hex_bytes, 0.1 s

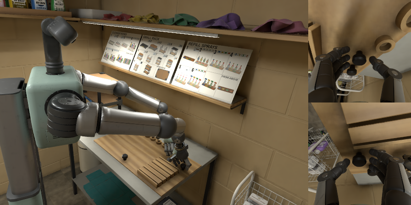R 219 795 1014, 24 95 20, -65 0 76, 48, tips 0 -33 145, 23 32 146, 0 32 146, -23 32 147. L 177 797 1145, 32 94 -13, 41 -1 91, 47, tips 0 33 145, 23 -32 146, 0 -32 147, -23 -32 146. Base. Camera 1619, 2 37 93, 100 -6 0

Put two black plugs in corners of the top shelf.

800800800800800800ACB8008228008007D58018007DA8018007DF800800800800800800800AD28007D5801800821800800821800800827800800800800
